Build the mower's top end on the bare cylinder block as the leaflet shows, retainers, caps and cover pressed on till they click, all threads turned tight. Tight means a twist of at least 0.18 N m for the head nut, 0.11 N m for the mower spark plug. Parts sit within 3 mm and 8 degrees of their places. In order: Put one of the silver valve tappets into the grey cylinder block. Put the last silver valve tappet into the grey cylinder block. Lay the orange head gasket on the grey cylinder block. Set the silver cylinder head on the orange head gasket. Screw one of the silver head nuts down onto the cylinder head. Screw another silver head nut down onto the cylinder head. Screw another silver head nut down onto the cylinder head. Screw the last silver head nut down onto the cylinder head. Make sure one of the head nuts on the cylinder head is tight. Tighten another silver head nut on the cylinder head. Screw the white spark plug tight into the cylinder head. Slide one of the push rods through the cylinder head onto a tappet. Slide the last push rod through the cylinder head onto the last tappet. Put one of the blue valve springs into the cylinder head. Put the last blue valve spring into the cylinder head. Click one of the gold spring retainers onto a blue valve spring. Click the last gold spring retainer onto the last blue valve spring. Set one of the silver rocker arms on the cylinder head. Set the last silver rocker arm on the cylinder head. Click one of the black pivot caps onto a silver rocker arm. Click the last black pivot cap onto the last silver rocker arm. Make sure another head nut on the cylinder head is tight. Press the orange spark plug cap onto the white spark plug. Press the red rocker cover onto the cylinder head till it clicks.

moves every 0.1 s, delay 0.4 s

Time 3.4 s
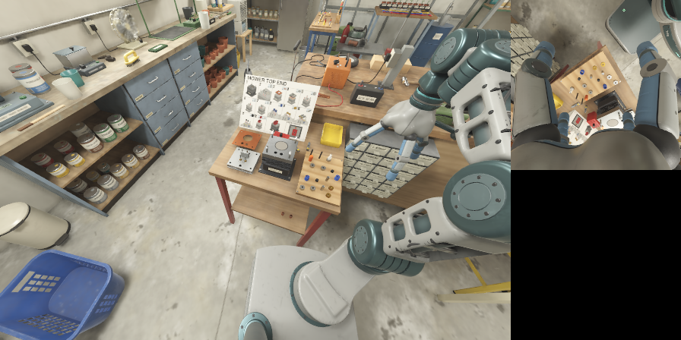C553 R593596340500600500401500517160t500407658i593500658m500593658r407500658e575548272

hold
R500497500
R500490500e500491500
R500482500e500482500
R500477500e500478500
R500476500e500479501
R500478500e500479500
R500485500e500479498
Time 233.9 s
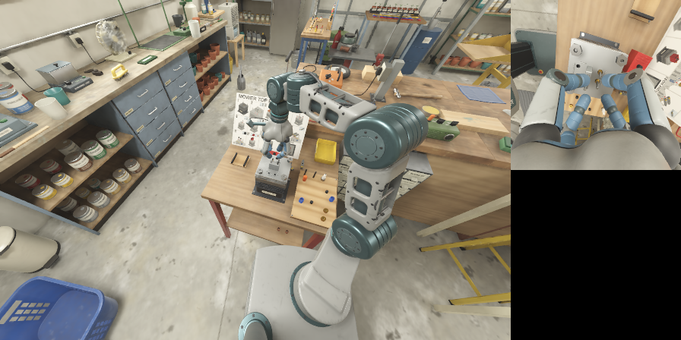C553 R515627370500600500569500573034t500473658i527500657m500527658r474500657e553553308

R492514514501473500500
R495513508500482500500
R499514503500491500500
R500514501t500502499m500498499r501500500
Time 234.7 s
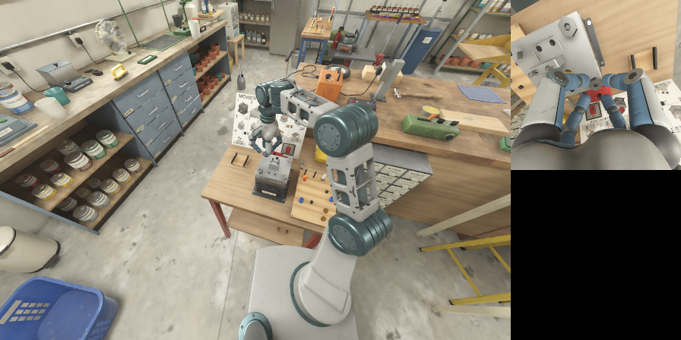C553 R508640383500600500488500599034t500473658i527500657m500527658r474500657e544561323

Rr504500501
Rt500503501i498500501m500498501r503500501
Rt500504501i497500501m500497501r504500501
Rt500504500i496500500m500496500r501500499
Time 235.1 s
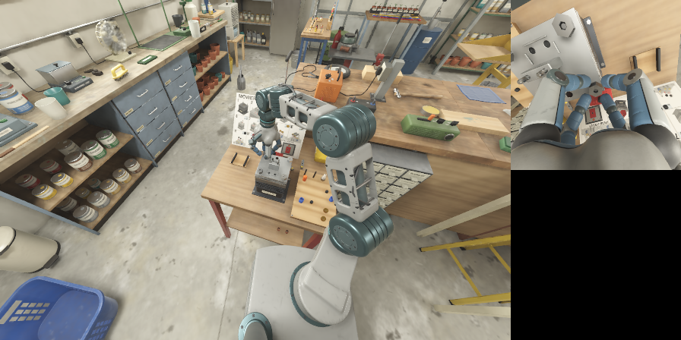C553 R508644384500600500489500599028t500476657i524500656m500523656r476500657e543562323

Rt500500499i495500500m500501500r500500499
Rt500499499i495500500r500500499
Rt500511495i486500493m500484492r517500492
Rt500525487i468500479m500465478r536500478
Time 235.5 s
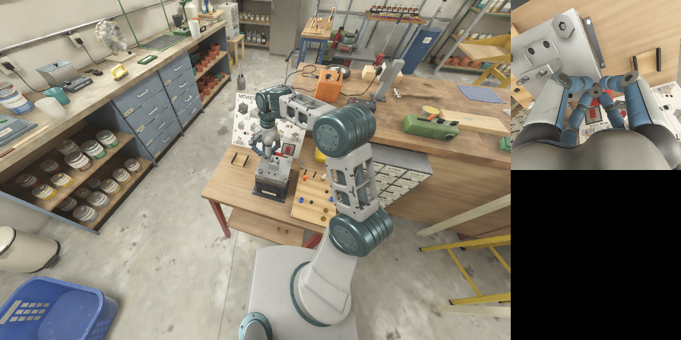C553 R507644383500600500489500599022t500480658i521500657m500521658r479500658e543562323

Rt500528483i462500471m500460472r541500471
Rm500461472
Rt500527483i462500470m500460471r540500470
Rt500528482i461500469m500460469r541500469
Ri461500468m500459468r542500468
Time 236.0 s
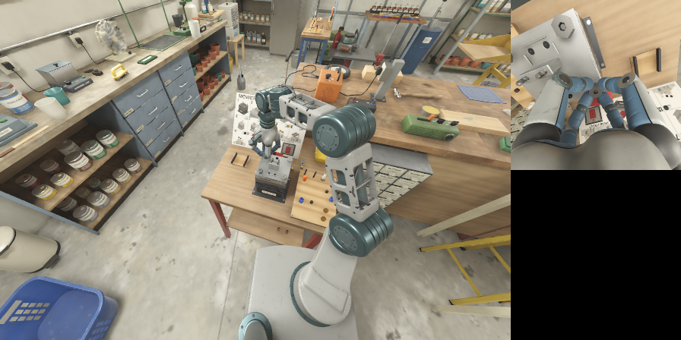C553 R507644383500600500489500599017t500482657i517500657m500519657r481500657e543562323

Rt500529481i460500467m500458467r543500467
Ri459500466r543500466
Rt500530480i458500465m500457465r544500465
Ri458500464m500456464r545500464
R501498501t500531479i457500463m500455463r545500463
Rt500532478i456500462m500455462r546500462
Rt500533476i454500458m500453458r548500458
Rt500535474i453500455m500451455r549500455
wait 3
R500498501500504500500
R500498501500512500500
R501498501500519501500
R501498500501522501500
R501498500501522500500
R500498500500522500500
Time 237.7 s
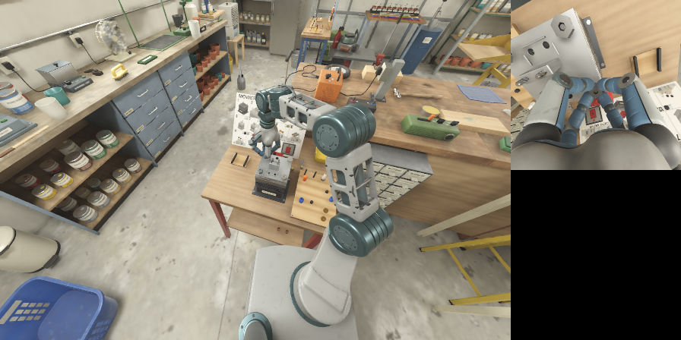C553 R507644383500600500491500600016t500483656i517500657m500518656r481500657e543562323

R501498501500519500500
R501498500500514500500
R501498500500511500500
R501498500500509500500
